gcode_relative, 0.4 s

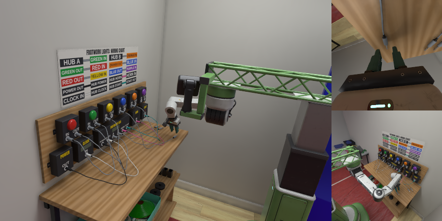R 660 -367 66, -7 -41 -91, 99 -17 0, 33. Base. Camera 210 1095 753, 32 -89 -33, -92 -37 9

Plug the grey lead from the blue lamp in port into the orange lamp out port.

G91 G1 X-0.6 Y0.2 Z-39.4 A0.0 B0.0 C0.0 S0.0
